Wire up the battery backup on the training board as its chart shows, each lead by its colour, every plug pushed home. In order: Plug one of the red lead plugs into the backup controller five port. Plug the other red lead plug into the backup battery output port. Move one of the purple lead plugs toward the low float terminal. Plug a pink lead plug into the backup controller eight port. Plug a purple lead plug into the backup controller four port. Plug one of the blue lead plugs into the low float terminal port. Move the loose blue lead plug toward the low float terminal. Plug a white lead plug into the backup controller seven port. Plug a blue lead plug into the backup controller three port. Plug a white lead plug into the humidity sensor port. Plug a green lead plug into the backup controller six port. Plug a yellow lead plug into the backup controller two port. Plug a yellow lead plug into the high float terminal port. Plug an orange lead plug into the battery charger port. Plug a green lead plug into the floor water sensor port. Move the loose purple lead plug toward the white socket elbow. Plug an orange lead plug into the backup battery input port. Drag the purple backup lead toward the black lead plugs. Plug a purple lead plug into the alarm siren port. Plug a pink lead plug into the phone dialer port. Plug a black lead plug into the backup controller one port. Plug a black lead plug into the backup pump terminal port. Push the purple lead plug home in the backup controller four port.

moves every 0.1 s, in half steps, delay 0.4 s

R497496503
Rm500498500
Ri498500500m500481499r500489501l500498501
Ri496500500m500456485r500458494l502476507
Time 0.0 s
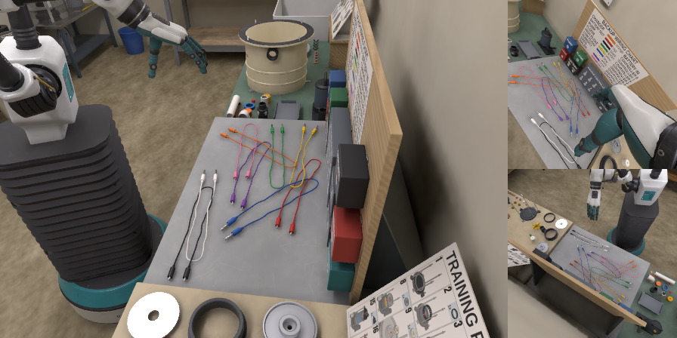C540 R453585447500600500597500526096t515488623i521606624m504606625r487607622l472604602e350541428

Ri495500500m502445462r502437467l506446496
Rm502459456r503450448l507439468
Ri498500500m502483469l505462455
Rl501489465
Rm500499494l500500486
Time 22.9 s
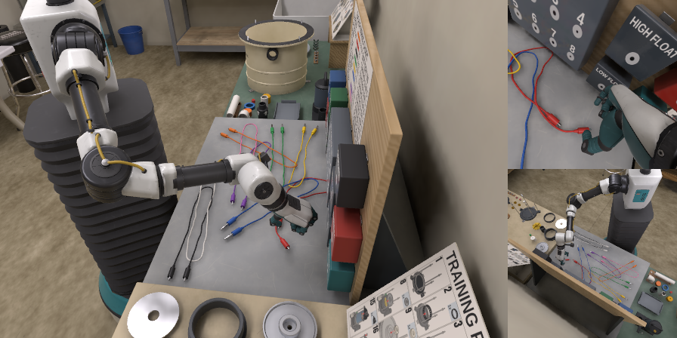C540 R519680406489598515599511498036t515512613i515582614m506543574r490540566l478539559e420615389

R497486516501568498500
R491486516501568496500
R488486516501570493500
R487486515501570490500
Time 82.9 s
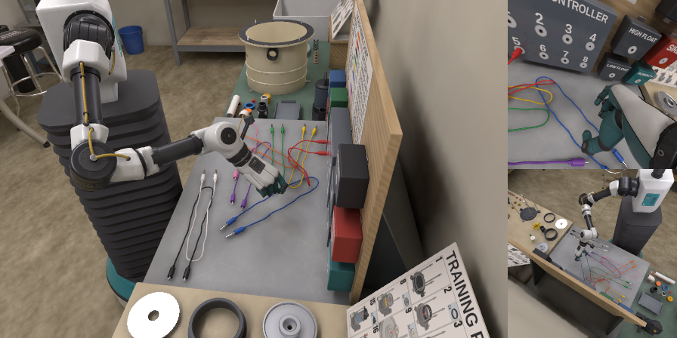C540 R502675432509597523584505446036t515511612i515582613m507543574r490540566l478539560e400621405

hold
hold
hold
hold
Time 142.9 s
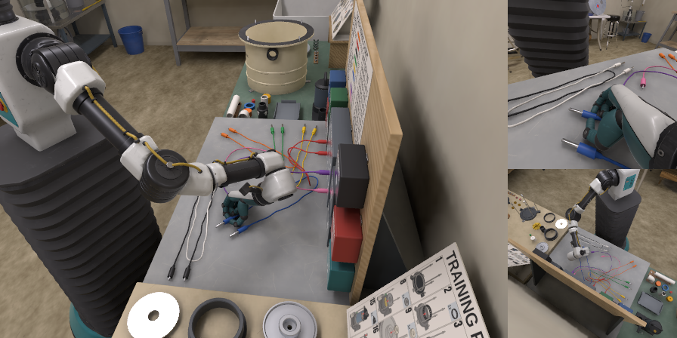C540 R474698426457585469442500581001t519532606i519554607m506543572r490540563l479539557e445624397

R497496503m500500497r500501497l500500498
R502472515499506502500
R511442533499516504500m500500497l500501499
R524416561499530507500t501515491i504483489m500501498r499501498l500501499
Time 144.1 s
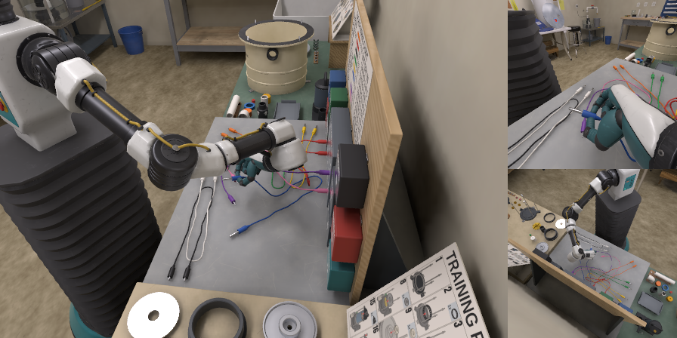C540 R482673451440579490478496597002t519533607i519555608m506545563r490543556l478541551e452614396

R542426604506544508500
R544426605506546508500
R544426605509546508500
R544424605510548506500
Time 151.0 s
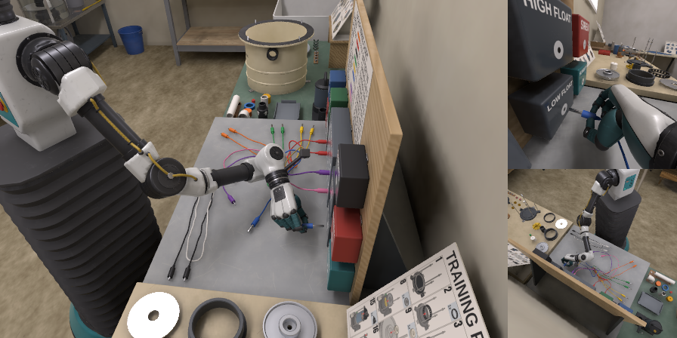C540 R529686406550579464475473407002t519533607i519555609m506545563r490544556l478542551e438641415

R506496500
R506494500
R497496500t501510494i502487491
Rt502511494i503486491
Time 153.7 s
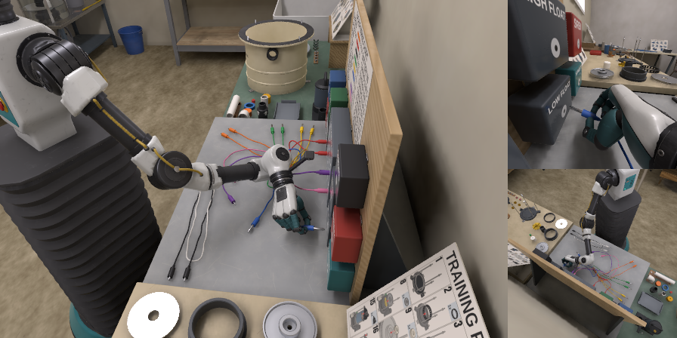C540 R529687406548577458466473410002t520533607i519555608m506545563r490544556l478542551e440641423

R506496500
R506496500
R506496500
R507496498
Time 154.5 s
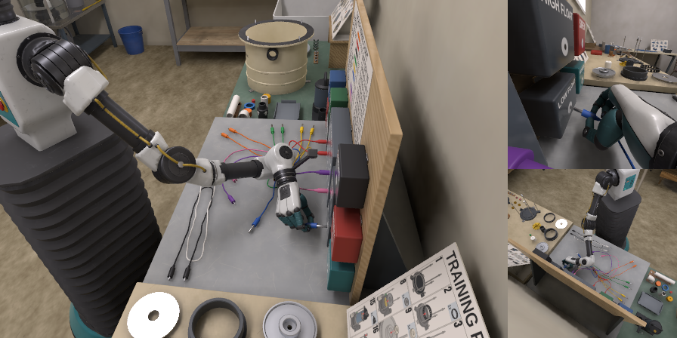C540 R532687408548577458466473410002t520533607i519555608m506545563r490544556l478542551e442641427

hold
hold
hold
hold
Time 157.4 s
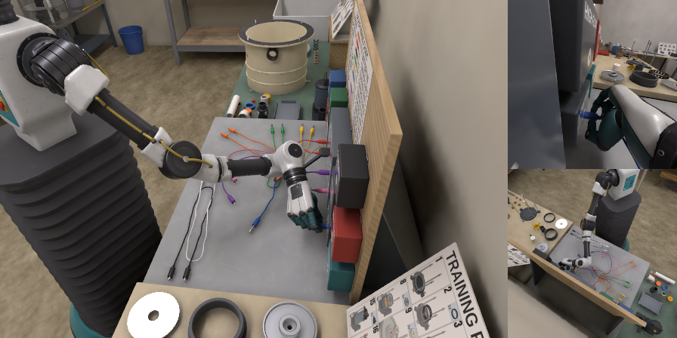C540 R539684405546581463472473408005t515531607i519558609m506545563r490544556l478542551e447637427

R467440519503478518500r500498503l501499504
R470436535500466527500r500500502
R475438550499458531500m500500501
R483448565496452531500
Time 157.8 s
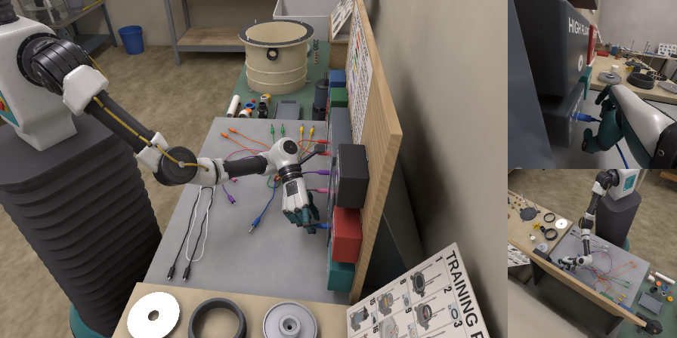C540 R535681406546581464474473407036t514514612i514584612m506544569r490541561l478540555e444638421

R488460574496448529500l500500501
R490470581496444523500
R489478586498440517500
R483484589501436511500
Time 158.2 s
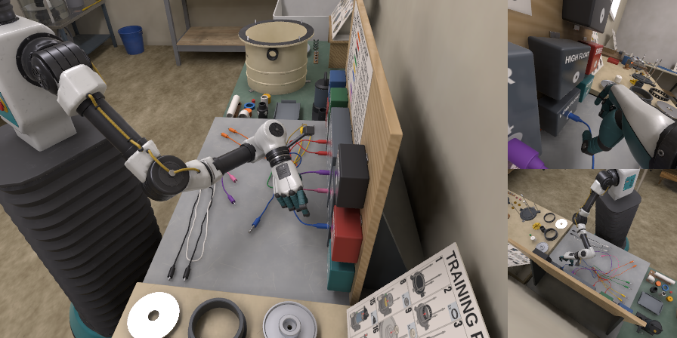C540 R529669413539588473499471404037t515511612i515583613m506544574r490540565l479539559e442634407

R477490589503434508500
R469494590506432508500
R463500590508432509500
R456506589508434512500
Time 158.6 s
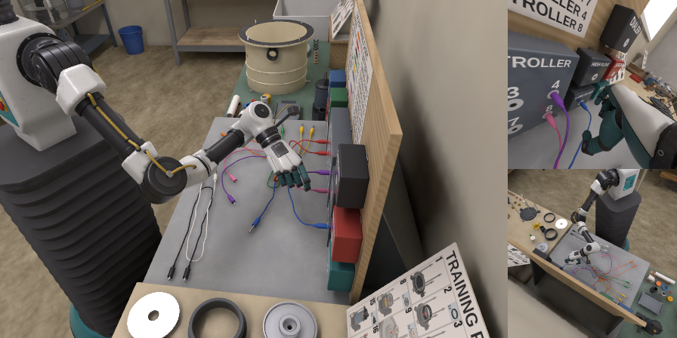C540 R526663429532593485541472413037t515511612i515583613m506544574r490540566l479539560e441634404

R452510588507434514500
R447512584502434515500
R447514573497438516500
R454514555495450514500
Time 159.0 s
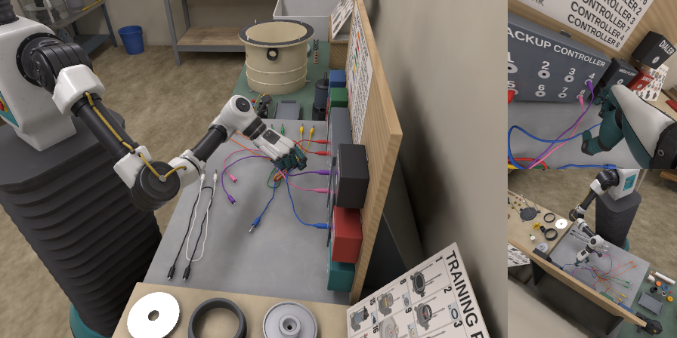C540 R520662447529596502577478441037t515511612i515583613m506544574r490540566l479539560e437632398

R464512541496466510500
R480506523498482506500
hold
hold
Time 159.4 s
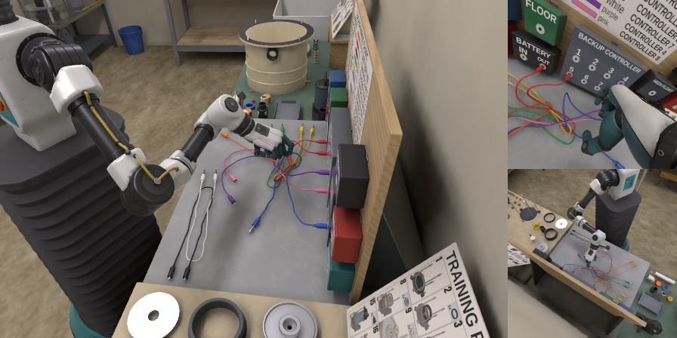C540 R509665464515598513597487481037t515511612i515583613m506544574r490540566l479539560e435631394

hold
hold
hold
hold
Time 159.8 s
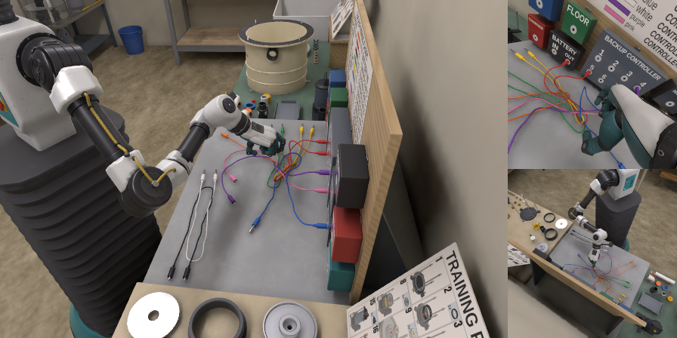C540 R504667469509599512600492497037t515511612i515583613m506544574r490540566l479539560e434633395

R499500504
hold
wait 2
B501501497
B505503489
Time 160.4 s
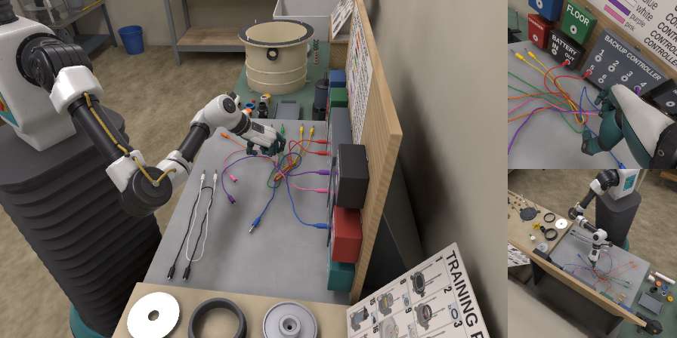C540 R504667469508599513600492497037t515511612i515583613m506544574r490540566l479539560e434633395

B510506477
B515510465
B520514453
B525516443
B529518433
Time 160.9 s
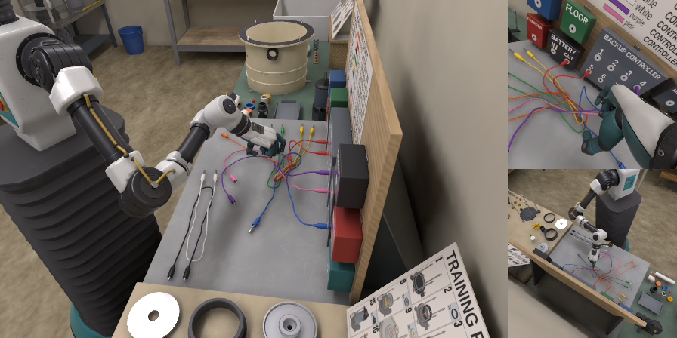C540 R505667468509599513600492496037t515511612i515583613m506544574r490540566l479539560e433634395

B532519426
B534520422
B536521419
B536522418
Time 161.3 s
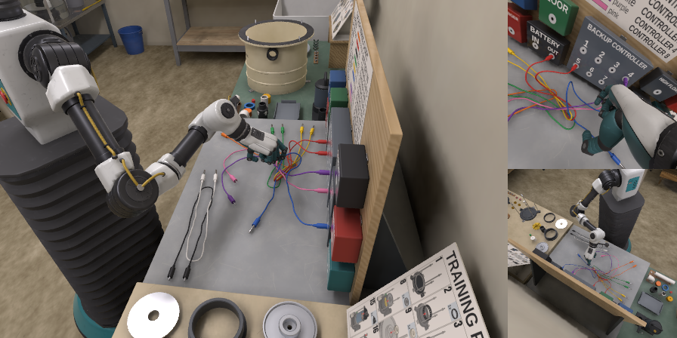C540 R505667459510599512598492484037t515511612i515583613m506544574r490540566l479539560e425634395

B536522417
B534520421
B532519427
B529518434
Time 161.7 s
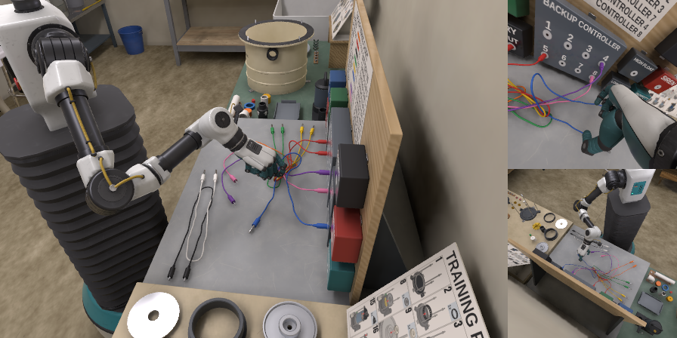C540 R503667441512599509592492463037t515511612i515583613m506544574r490540566l479539560e411634397

B524515443
R499496502 B520513453
B515510463
B510507476
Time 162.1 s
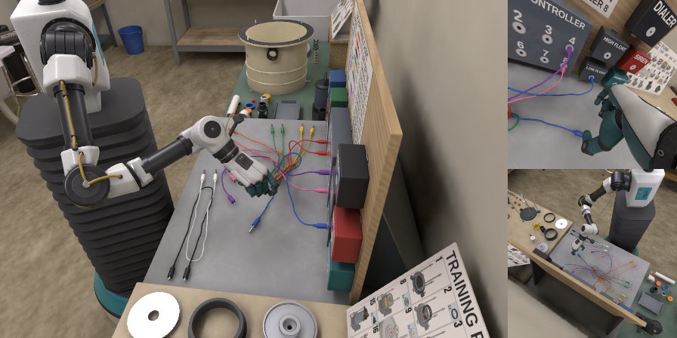C540 R497667425514599506582492443037t515511612i515583613m506544574r490540566l479539560e397633401

hold
hold
hold
hold
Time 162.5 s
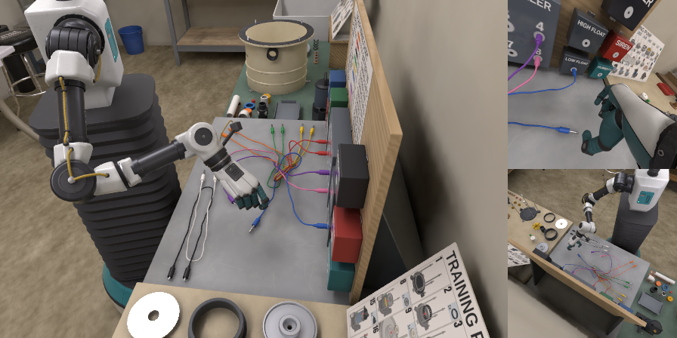C540 R492668415515599504573492432037t515511612i515583613m506544574r490540566l479539560e390633406

hold
hold
hold
hold
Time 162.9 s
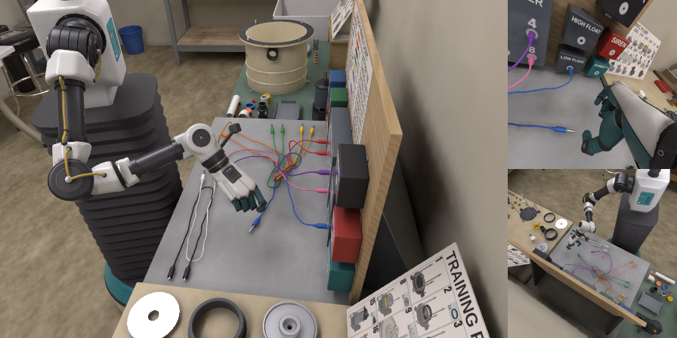C540 R491668413515599504572492431037t515511612i515583613m506544574r490540566l479539560e389633406

hold
R503508500502488501500
R506520500506476502500
R501532498509468508500
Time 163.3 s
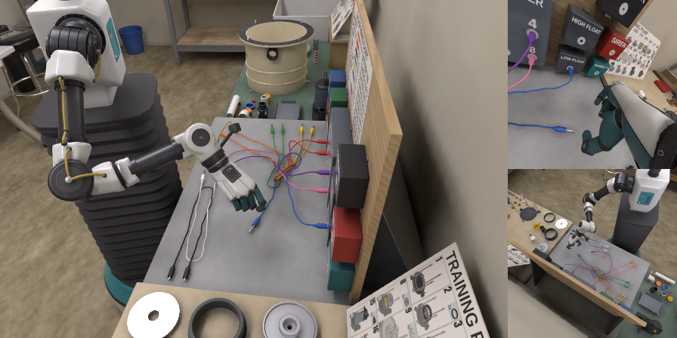C540 R491667414515599504572492431037t515511612i515583613m506544574r490540566l479539560e389634407

R497540500508468509500
R496552505505476507500
R496564510503486503500
R498558511502494501500
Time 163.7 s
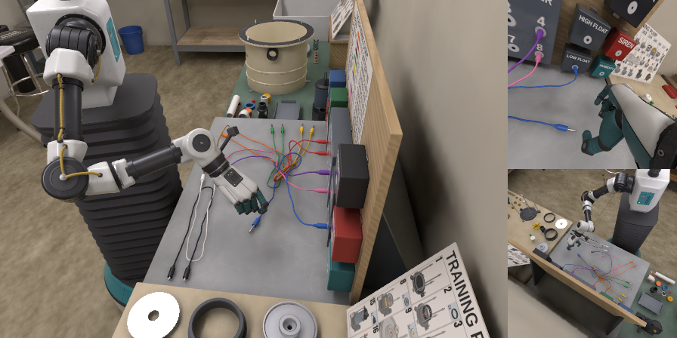C540 R492670413513599508579495439037t515511612i515583613m506544574r490540566l479539560e388630403

R502542510
R502520507
R500506503
hold
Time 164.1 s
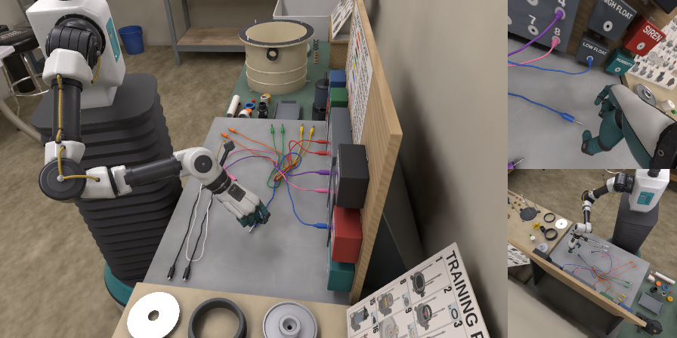C540 R491682414507599512587500451037t515511612i515583613m506544574r490540566l479539560e386630403

hold
hold
R505500510500498500500t501506495i501493495
R510504516t502512494i502487495
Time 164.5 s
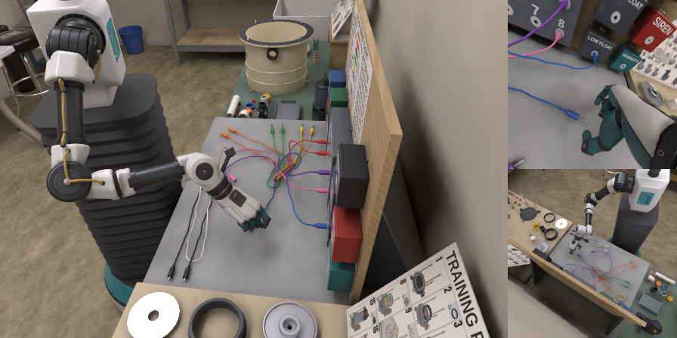C540 R491686415506599512588500452037t515511612i515583613m506544574r490540566l479539560e386636409

R511508521t502511495
R510510519498500499500t502509498
R510514519498498499500t500501499i500496499
R508518521i500497500
R510520522t500499500i500498500
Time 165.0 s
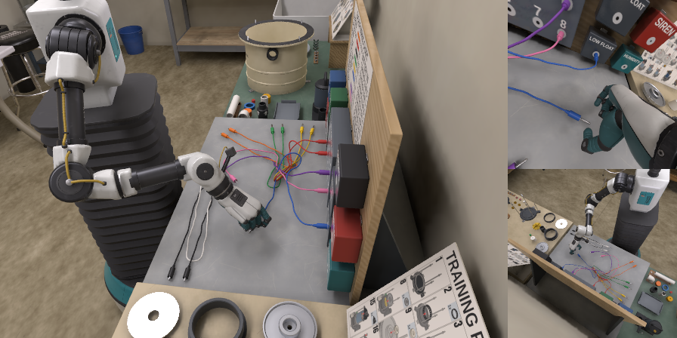C540 R492687416506599513588500452028t516517609i516575609m506544574r490540566l479539560e386638411

R510524519t500501500
R507524514t501504499i501496498m500500499l500501499
R500526506t500503500i500500499m500500501l500501500
R499522502t500504499i500497499m500500499l500500499
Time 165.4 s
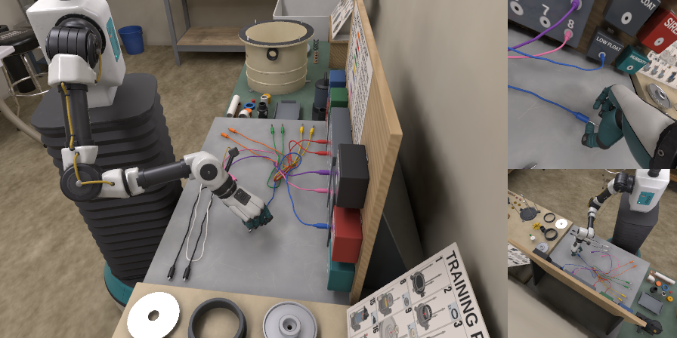C540 R494690420507599512588500453018t517523606i517568607m506544574r490540566l479539560e388644418

R500516500t500501500i499502501m500500501l500500501
hold
R500500503t500499501
hold
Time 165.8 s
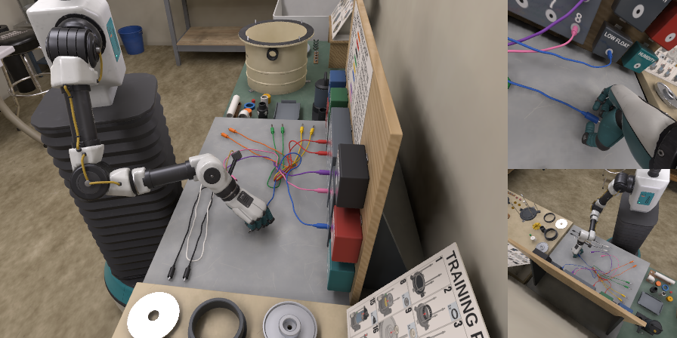C540 R495696423507599512588500453014t517526606i518566606m506544574r490540566l479539559e389648425

Ri500501501
Rt501504501i501496501
hold
Ri500495500
Rt500503500i500495500
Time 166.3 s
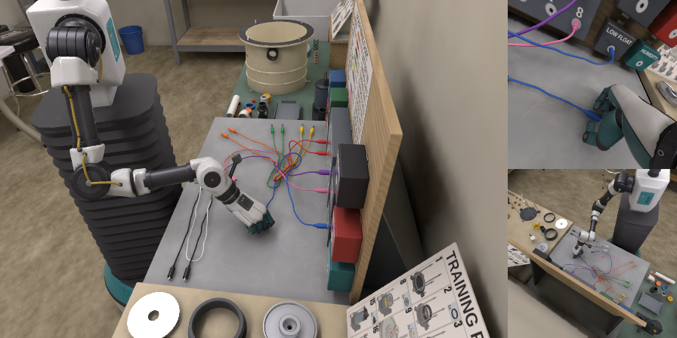C540 R495698422507599512588500453013t517527606i517567607m506544574r490540566l478539560e389649426

Ri500495500
Rt500502500i501495500
Rt500502500i501495500
Rt500502499i500497499l500500499
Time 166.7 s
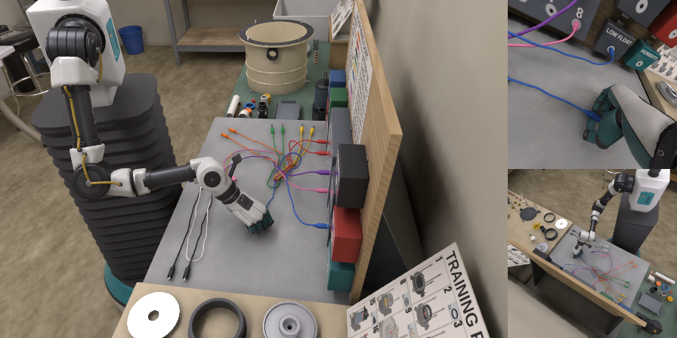C540 R495698423507599512588500453007t518531606i518563608m506544574r490540566l478539560e389649426

Rt501510495i502491494m500500497r500500498l500500498
R499502502t502517490i503485489r500500497l501500497
Rt503518490i504483489m500500497
Rt503519490i503482489m500500497r500500497l501501497
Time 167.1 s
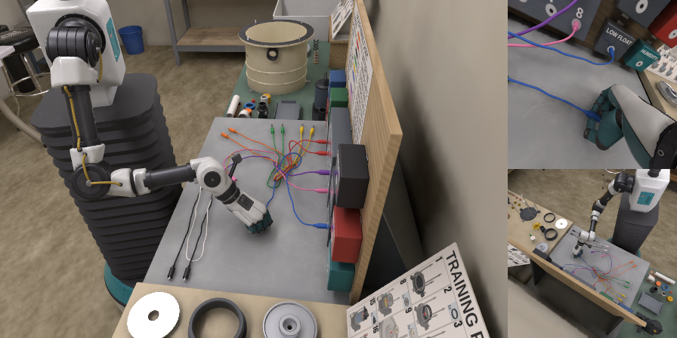C540 R495698422507599512588499453003t517532606i519558608m506544574r490540566l478539560e389649426

Ri503482490m500500497r500500497
Rm500500497l500500498
Rm500500497r499500497l500500498
R502494501500498500500
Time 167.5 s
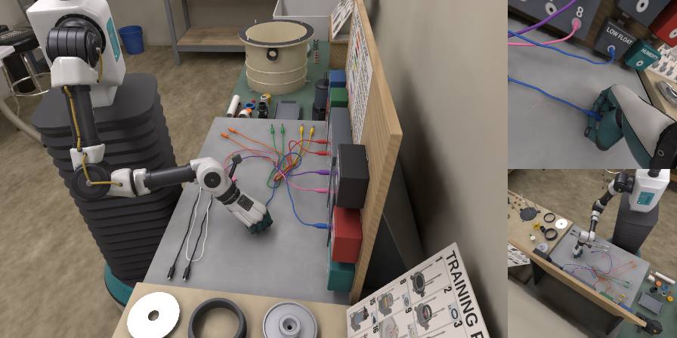C540 R495698422507599512588500453001t518535604i519557606m506544571r491540563l479539557e389649426

R502470501500496500500m500500497r500501497l500501498
R504438498497490500500t502516491i503484490m500500497r500501498l500501498
R511404491495476503500t502512494i502487492m500500497r500501498l500501498
R517390483493462508500t501508496i501491495m500500497r500501498l500501498
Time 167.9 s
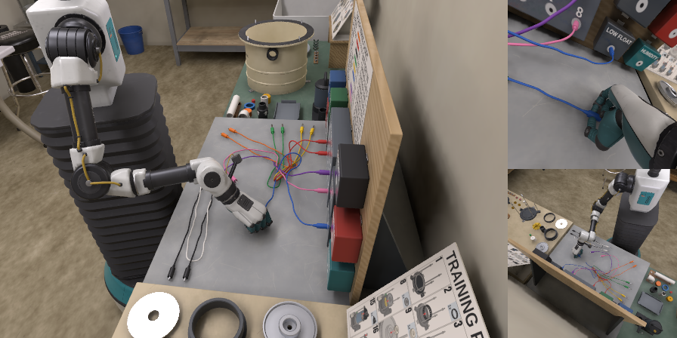C540 R495698422507599512588499453001t518535605i519557607m506544567r490540559l479540554e389649426

R525400474492450509500m500501498
R526426467492444509500t502511495i502488493r500502499
R525452463495446506500t501508496i502490494
R520468465499450504500t502510495i503488493
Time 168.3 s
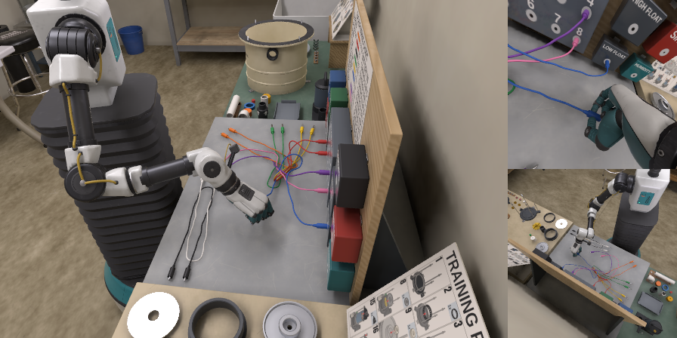C540 R496685421505599510593500464001t518535605i519557608m506544564r490541557l478541552e390643418

R516480469502454501500t502513494i503486492
R514486472503458500500t502515492i503485490
R510494474506462500500t502516491i501483488
R507502477506464500500t503518489i504482487
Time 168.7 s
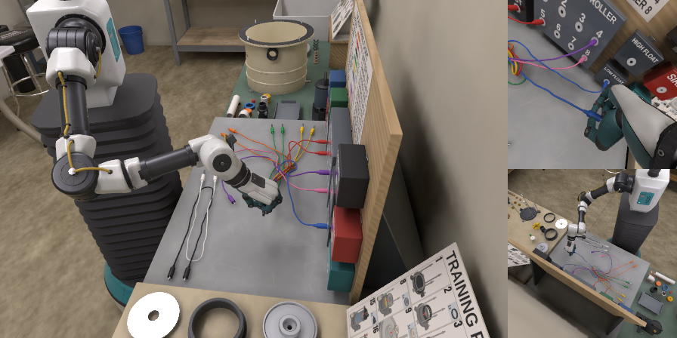C540 R501672414496600505600504500001t518535605i518557608m506545562r490543555l478542551e398625400

R506508478506464500500t502516491i503483489
R503514481506464500500t503518490i504482488
R502522483506464500500t502516492i503483489
R500530484506464500500t502517491i503483488
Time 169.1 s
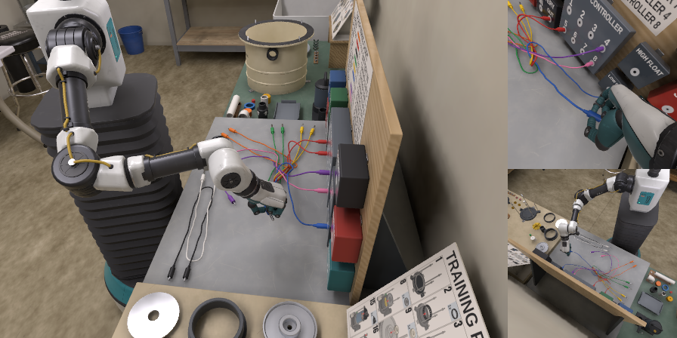C540 R503670408494600507596504529001t518535605i519557608m506545562r490543555l478542551e403617397

R499546486506464500500t502516491i504483489
R498560490503466500500t502517491i504483488
R495574496501472498500t502518490i504482487
R496578499500478497500
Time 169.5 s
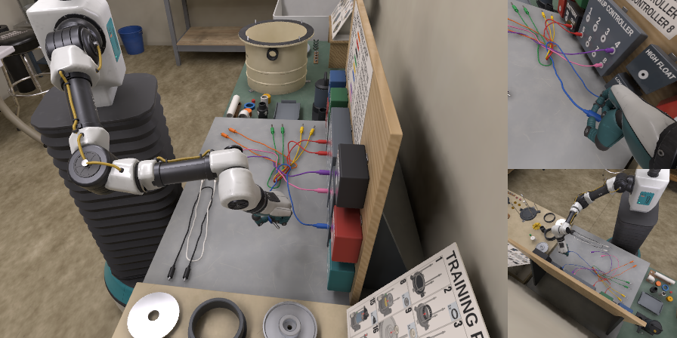C540 R504674404492599509585502552001t518535605i519557607m506545562r490543555l478542551e409620400

R494570500498486499500t502516492i504483489
R496550505t502517491i504483488
R496524502t502518490i504482487
R496506502t501514493i503485490
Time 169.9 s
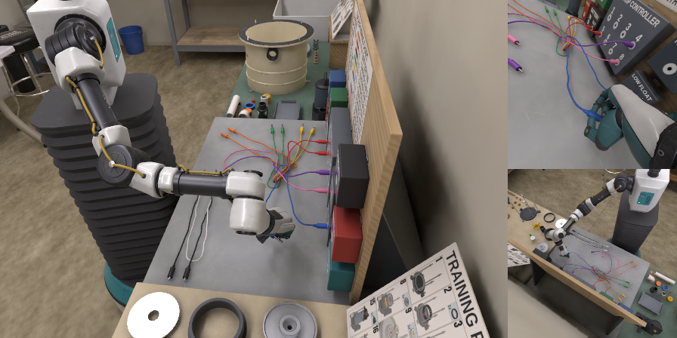C540 R504688401490599510572500569001t518535605i519557607m506545562r490543555l478542551e421625409

Rt501509496i502489494m500501499r499501499
Rt501507497i501491495
Rm500500501
Rr500500501
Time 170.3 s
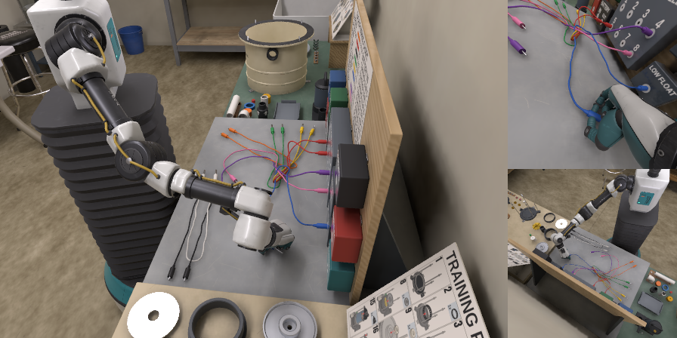C540 R504698401490599509569500573001t518535605i519557607m506545562r490543555l478542551e428627416

R496494502
R495492503
hold
hold
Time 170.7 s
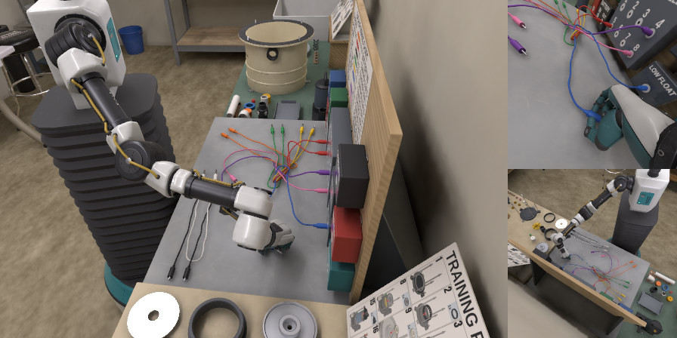C540 R504698401490599509569500572002t518534606i518557608m506545562r490544555l478542550e428627416

R496496502
hold
Rt501506497i502492495
Rt500503499i501497498
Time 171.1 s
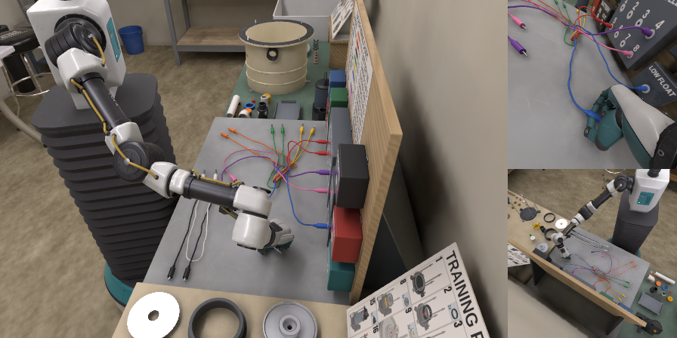C540 R504697402490599509569500572002t518534606i518557608m506545563r490544556l478542551e427627416

Rt500499500i500501500
Rt500497500i500502500
Rt500495500i499504500
Rt498486500i498515499m500499504r500498503l500499503
Rt496479508i496524505m500498507r500499503
Rt496485506i497518505m500498507r500499505l501498506
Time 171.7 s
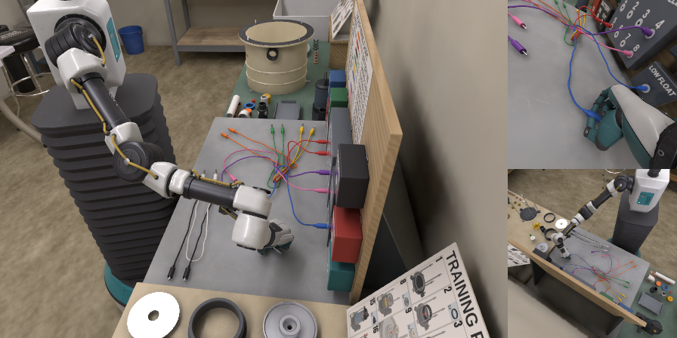C540 R504697402490599509569500572003t518534606i519559608m506545563r490544556l478542551e427627415

Rt497491504m500500506r500499503l500499503
Rt498493502i500504502m500500505r500497504l500500503
R494502500t498494502r500498503l500500502
R494502500t498494501r500499503
